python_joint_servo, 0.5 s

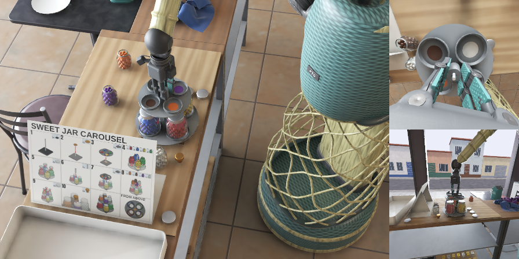R joints 149 23 15 118 -43 -42 -80, 643 -237 1003, 0 1 -100, -90 -43 -1, 25. Torso joints 628. Base. Camera 1120 879 2388, -28 -53 -80, -87 50 -3
arm.servo_j([2.600, 0.408, 0.259, 2.067, -0.745, -0.738, -1.391])
arm.gripper.move(0.025)
torso.move(0.628)
base.move(0.000, 0.000, 0.000)

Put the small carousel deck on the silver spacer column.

arm.servo_j([2.599, 0.407, 0.258, 2.071, -0.747, -0.733, -1.388])
arm.gripper.move(0.040)
